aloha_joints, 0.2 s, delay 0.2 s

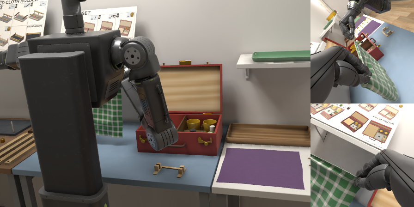R joints 2 13 -45 142 -16 -66 42, 396 28 1101, 46 44 -77, 82 12 56, 0, tips 13 33 105, 20 39 104, 6 40 107, -8 36 47, -18 35 43. L joints 59 79 -62 114 124 -67 -66, 395 250 1101, 0 -14 -99, 1 99 -14, 0, tips 12 -34 105, 21 -38 104, 5 -43 107, -9 -36 47, -18 -35 43. Torso joints 840. Base. Camera -985 -623 1468, 90 32 -29, 30 -95 -8
[1.024, 1.381, -1.085, 1.993, 2.159, -1.164, -1.144, 0.00, 0.012, -0.034, 0.105, 0.021, -0.038, 0.104, 0.005, -0.043, 0.107, -0.009, -0.036, 0.047, -0.018, -0.035, 0.043, 0.042, 0.223, -0.782, 2.486, -0.287, -1.153, 0.725, 0.00, 0.013, 0.033, 0.105, 0.020, 0.039, 0.104, 0.006, 0.040, 0.107, -0.008, 0.036, 0.047, -0.018, 0.035, 0.043, 0.840, 0.000, 0.000, 0.000]

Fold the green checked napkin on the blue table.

[1.039, 1.318, -1.086, 1.930, 2.133, -1.185, -1.133, 0.00, 0.015, -0.058, 0.094, 0.017, -0.030, 0.100, 0.004, -0.030, 0.100, -0.009, -0.036, 0.047, -0.018, -0.035, 0.043, 0.090, 0.225, -0.758, 2.436, -0.240, -1.137, 0.737, 0.00, 0.016, 0.058, 0.094, 0.016, 0.029, 0.100, 0.003, 0.027, 0.099, -0.008, 0.036, 0.047, -0.018, 0.034, 0.043, 0.840, 0.000, 0.000, 0.000]
